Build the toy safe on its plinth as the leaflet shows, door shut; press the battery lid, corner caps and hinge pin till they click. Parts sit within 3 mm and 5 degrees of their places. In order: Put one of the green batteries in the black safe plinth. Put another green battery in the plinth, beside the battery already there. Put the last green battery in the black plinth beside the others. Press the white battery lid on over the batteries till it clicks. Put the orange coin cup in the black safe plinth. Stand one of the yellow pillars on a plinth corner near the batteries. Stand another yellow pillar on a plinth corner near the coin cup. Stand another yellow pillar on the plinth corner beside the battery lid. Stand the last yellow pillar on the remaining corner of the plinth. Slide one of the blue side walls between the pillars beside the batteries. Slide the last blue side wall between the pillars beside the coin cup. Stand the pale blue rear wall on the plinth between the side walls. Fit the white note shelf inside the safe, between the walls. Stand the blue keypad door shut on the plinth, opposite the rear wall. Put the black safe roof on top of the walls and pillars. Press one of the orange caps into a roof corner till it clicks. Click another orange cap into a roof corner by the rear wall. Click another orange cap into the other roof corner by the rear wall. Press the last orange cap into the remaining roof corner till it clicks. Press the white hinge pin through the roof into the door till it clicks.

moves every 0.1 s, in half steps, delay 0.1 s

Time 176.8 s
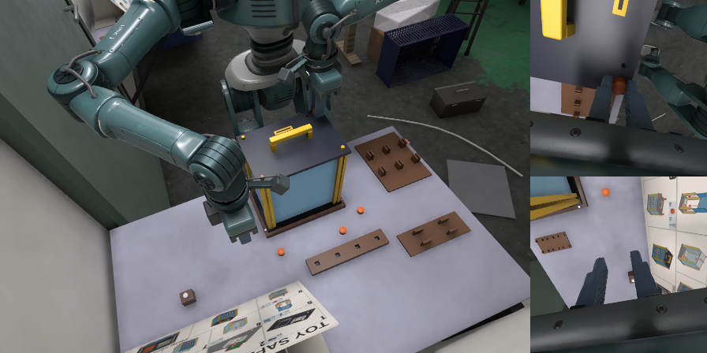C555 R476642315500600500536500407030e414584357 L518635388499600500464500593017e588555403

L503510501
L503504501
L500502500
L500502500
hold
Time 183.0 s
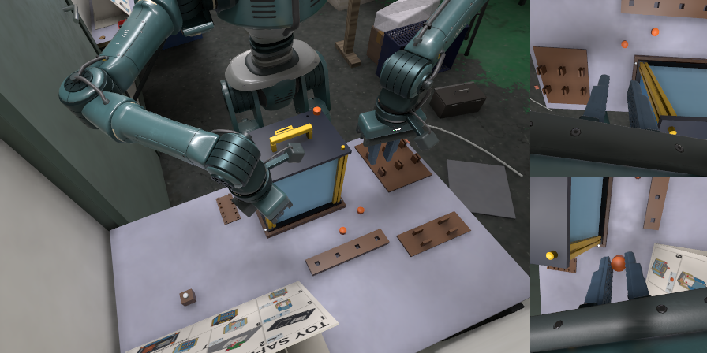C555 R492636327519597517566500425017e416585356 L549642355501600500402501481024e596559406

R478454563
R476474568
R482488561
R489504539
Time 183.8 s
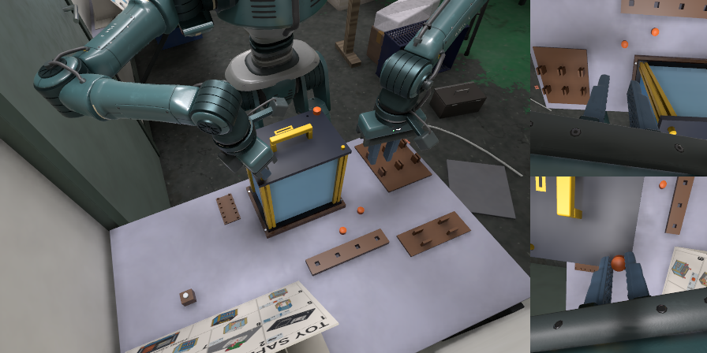C555 R486631343519597517566500425017e406584361 L549642355501600500402501481024e596559406

R500500500
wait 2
R500502500
R502504499499500503500
R502506499
R502508499
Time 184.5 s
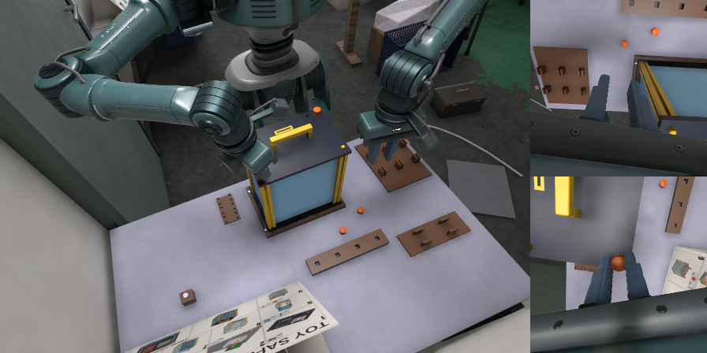C555 R487632342518597517566501425017e407584360 L549642355501600500402501481024e596559406

R500514500
R498520501
R500514500
R500506500
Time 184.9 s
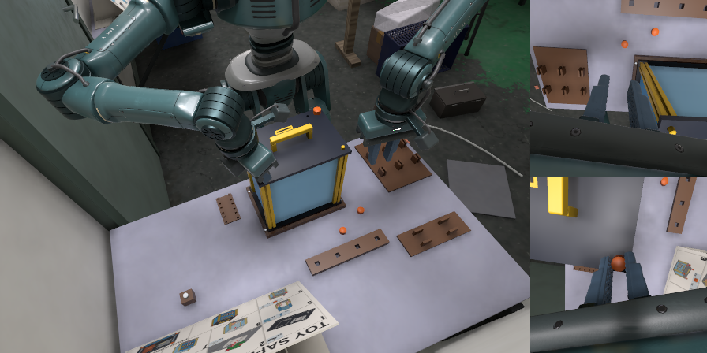C555 R487634343518597517566501425017e407585361 L549642355501600500402501481024e596559406

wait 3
R500508500
R500512500
R500516500
R500518500
hold
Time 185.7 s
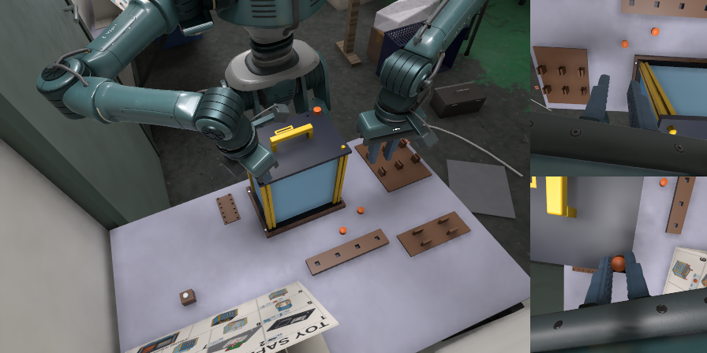C555 R487635342519597517566500425017e407585361 L549642355501600500402501481024e596559406

hold
R498510501
R497504499
hold
hold
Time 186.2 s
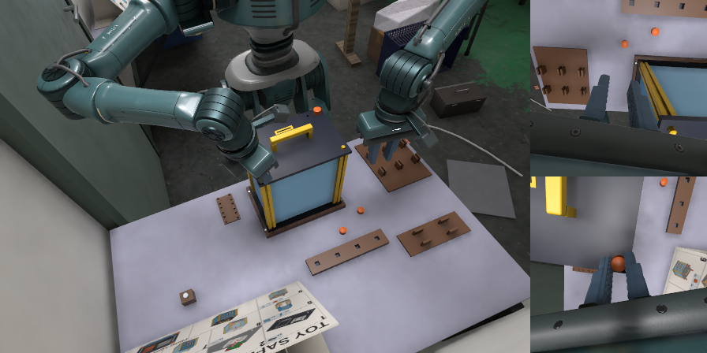C555 R487635342518597517566501425017e407585361 L549642355501600500402501481024e596559406

hold
R498504501500500500510
R498504501500500500507
hold
hold
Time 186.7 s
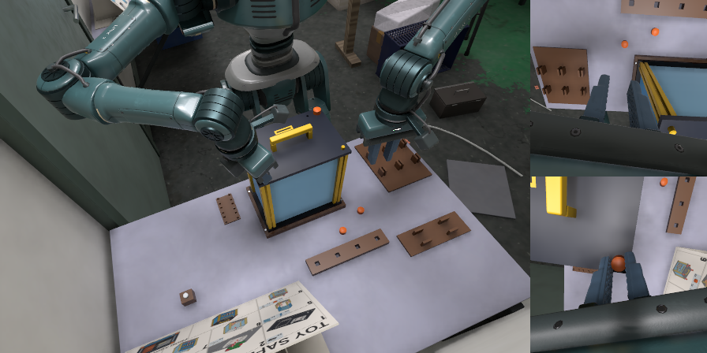C555 R487635343519597517566500425017e406585361 L549642355501600500402501481024e596559406

hold
hold
hold
hold
R500490500 L499506498504500503504
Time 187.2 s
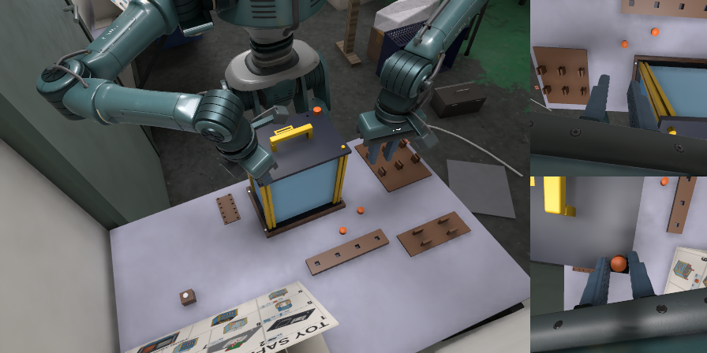C555 R486635343518597517566500425024e406585361 L549642355501600500402501481024e596559406

R500472500e499480498 L496516497511500504500
R499462498498502501500e501478497 L493538495520500503500e474532475
R498460496499504503500 L488562490529500503500
R487474487497516504500 L487582491530500505500
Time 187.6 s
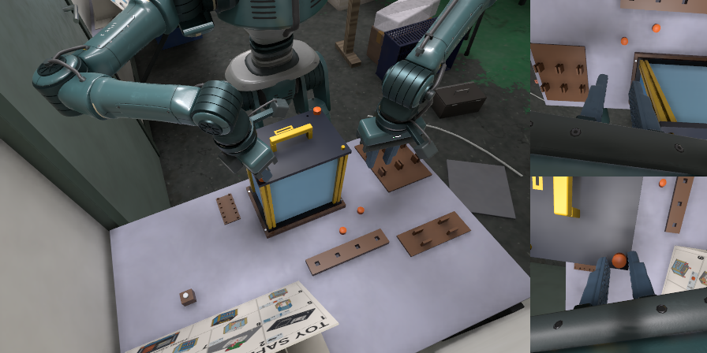C555 R486629342518597516565500424024e407582360 L548647354499599510402501481028e591566402

R467500470496536506500 L488594495523500506500
R450520458494554510500 L494596496515500503500
R439530450494566514500 L496598497e463566485
R433532447493570517500 L499598498
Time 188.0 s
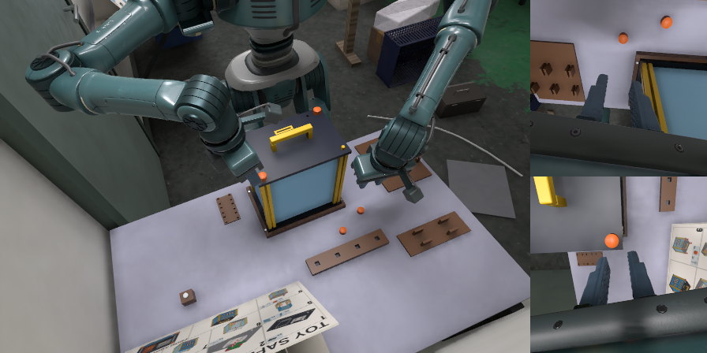C555 R479630336516598508541500409024e401581364 L546667353495596526402501481028e582583397

R433532447496572518500 L500592500
R434530449498570519500 L500576500
R435530452500566518500 L500552500
R450532463500552513500 L500528500
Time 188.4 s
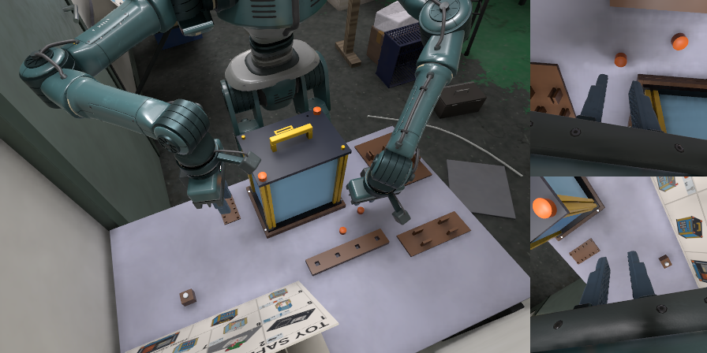C555 R465636325504600500490500400024e399582366 L546684353496596526402500481028e578594397

R471532479501532506500 L500510500
R488524490502514504500
R496512497 L502500499
hold
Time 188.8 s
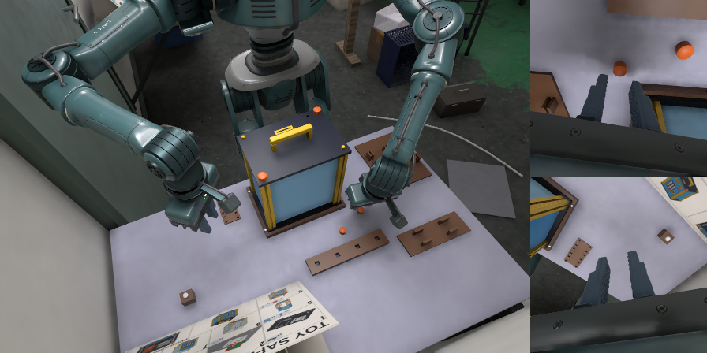C555 R459642320499600501470500405024e399584365 L546687353496597526402501481028e577595397

hold
hold
hold
L500514500
L500526500
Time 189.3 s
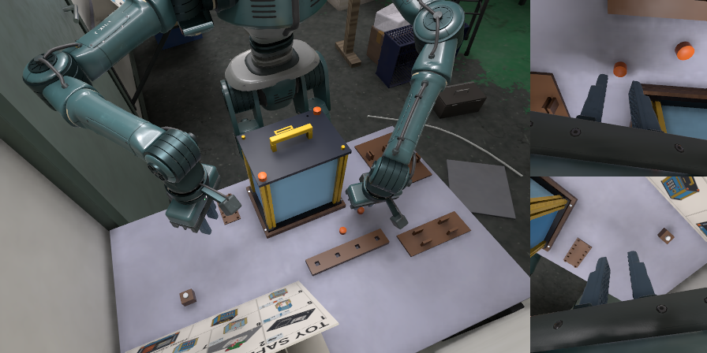C555 R459642320499600501470500405024e399584365 L546687353496597526402501481028e577596397

L498534501
L500532500
L499520498
hold
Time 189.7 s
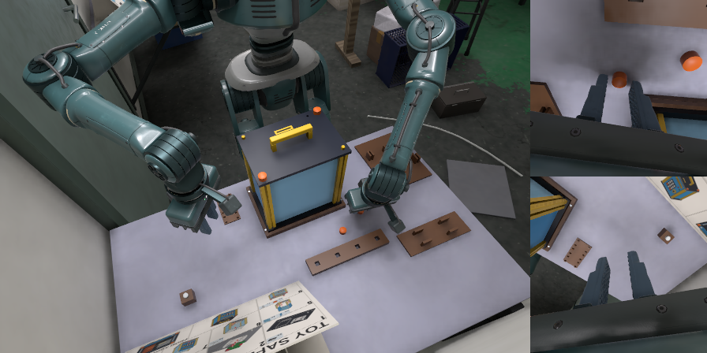C555 R459642320499600501470500405024e399584365 L546693353496597526402501481028e574601397

L500500500
hold
L500500500500500500472
L500500500
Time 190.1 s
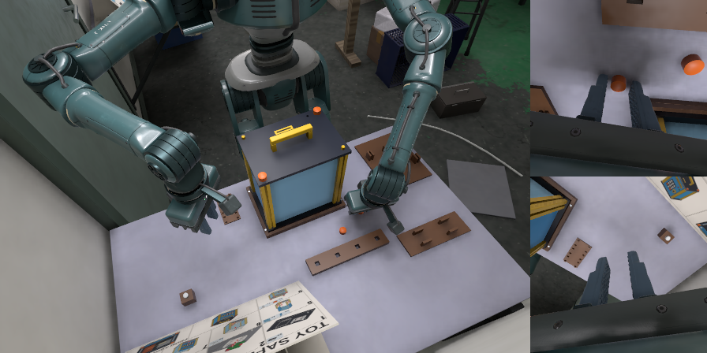C555 R459642320499600500470500405024e399584365 L546694353496597526402501481028e574601397

L500500500
hold
hold
hold
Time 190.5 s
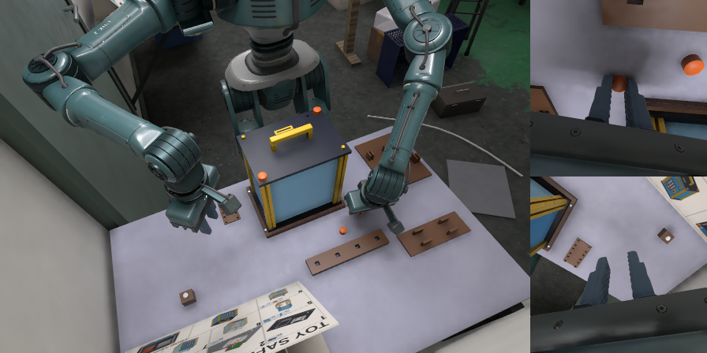C555 R459642320499600501470500405024e399584365 L546694353496597526402500481017e574601397

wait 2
L500484500e507482496
L500464500e515466495
L500434500e527446495
L500408500
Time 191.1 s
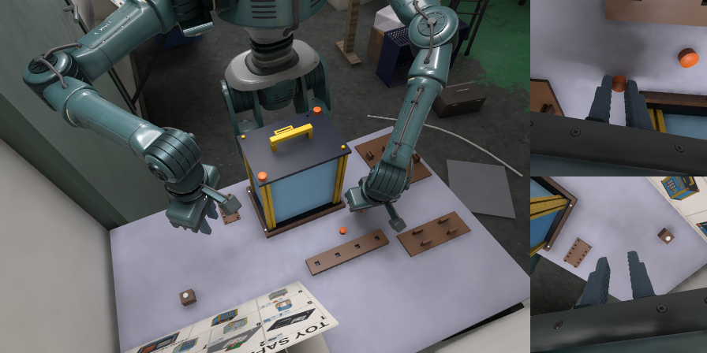C555 R459642320499600501470500405024e399584365 L546686353496597525402501481017e577594396

L500392500
L500388500
L500388500e525428505
L500388500e517426507
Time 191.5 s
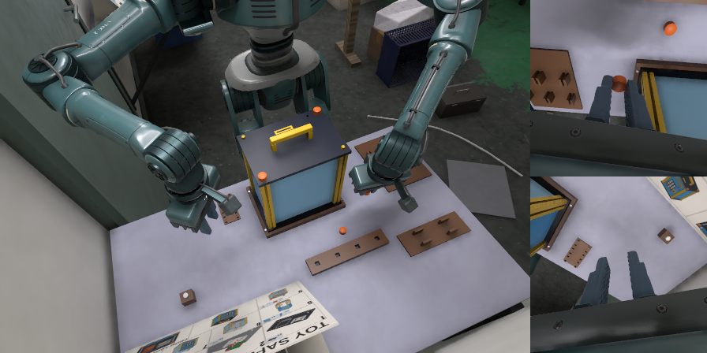C555 R459642320499600501470500405024e399583365 L546663353496597525402501481017e584579397

L498388501e513432509
L498388501e513438513
R500498500 L493396504500504500500e505442511
L482410509500512500500
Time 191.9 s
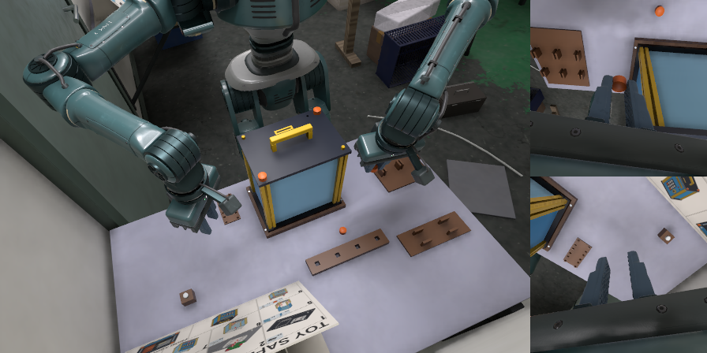C555 R459642320499600501470500405024e399584365 L546640353496597525402500482017e587565400

L458434519502526499500
L438452525502536499500
L435472526502538499500
L445488524501534502500
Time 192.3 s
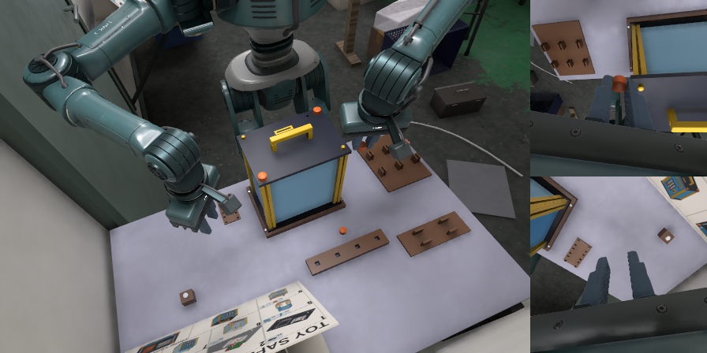C555 R459642320499600501470500405024e399584365 L536629356501597526400501501017e583560399

L463504516501524502500
L481516507500512500500
L492514502500504500500
hold
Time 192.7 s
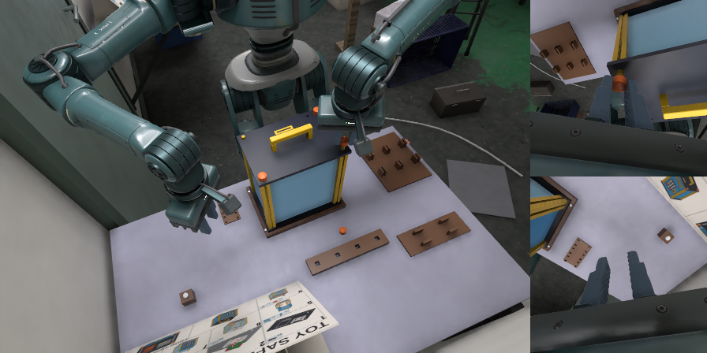C555 R459642320499600501470500405024e399584365 L529631359505596526401501516017e579560397

hold
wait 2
L502502499
L504504498502500499500
L502506499e495498498
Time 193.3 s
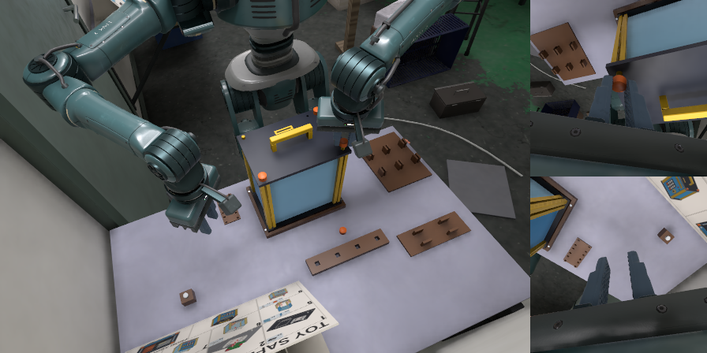C555 R459642321499600501470500405024e399584365 L530631359505596526401501516017e579561397

L500506500
L500512500
L501520502
L500516500
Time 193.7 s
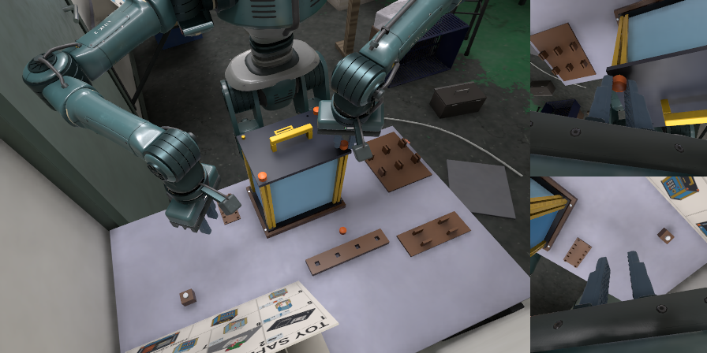C555 R459642321499600500470500405024e399584365 L530634359505596527401501516017e578561397

hold
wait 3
L501508502
L501512502
L501514502
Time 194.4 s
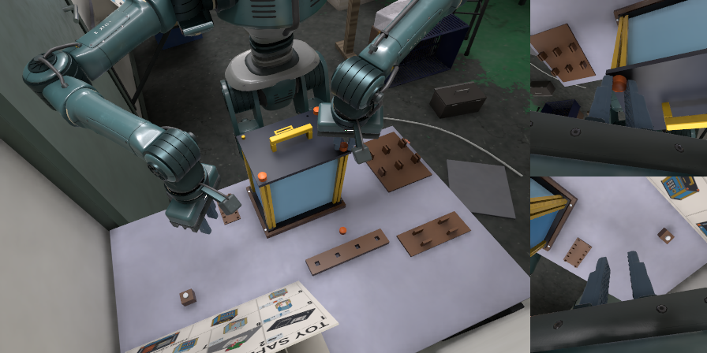C555 R459642321499600500470500405024e399583365 L530634359505596526401501516017e578562397

L501518502
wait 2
L500510500
L502504499
hold
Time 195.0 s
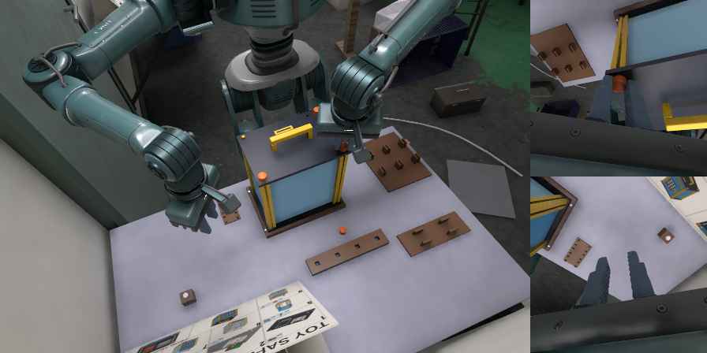C555 R459642321499600500470500405024e399584365 L530634359505596526401501516017e578562397

L500504500
hold
hold
hold
L500504500500500500510
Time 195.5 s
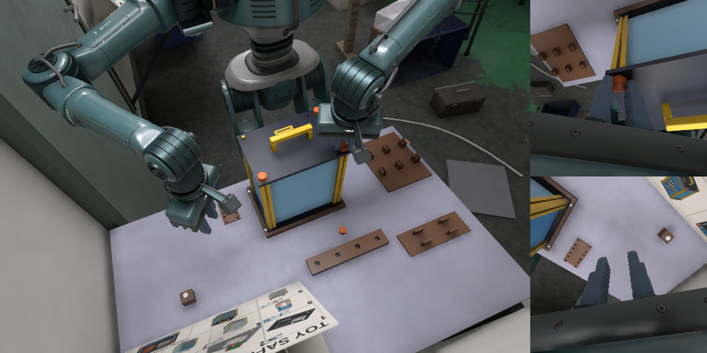C555 R459642321499600500470500405024e399584365 L530634359505596527401501516017e578562397

L500504500500500500507
L500502500
hold
L500490500
